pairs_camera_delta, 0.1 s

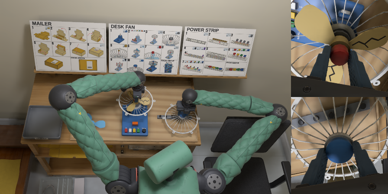R 238 105 1863, -7 53 84, 100 4 6, 43. L -58 7 1826, -7 53 85, -6 -85 53, 30. Camera 1762, 7 -53 -85

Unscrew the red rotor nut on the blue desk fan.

R: position x=+0 y=+0 z=+0 grip=-10 | L: position x=+0 y=+0 z=+0 rotation rx=-0.1 ry=+0.1 rz=+0.2 grip=+14
